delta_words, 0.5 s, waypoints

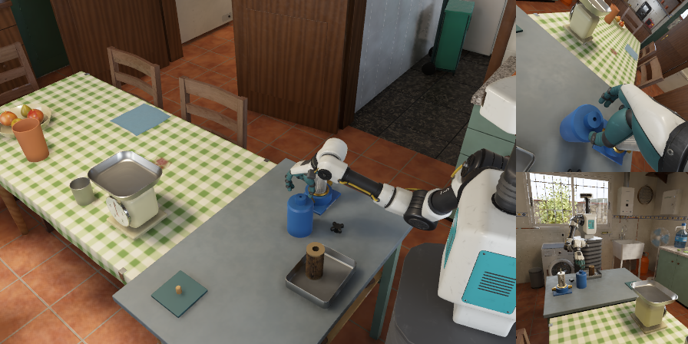R 109 1070 1213, 0 100 0, -82 0 58, 62, tips 15 9 124, 24 85 125, 6 85 125, -10 41 66, -22 39 60. Base. Camera 1258, -2 63 78, 100 3 0

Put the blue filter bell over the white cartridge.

R down 27 away 5 tipaway 0 close 10t500506500i500495500m500495500r500500500l500500500 B500500500
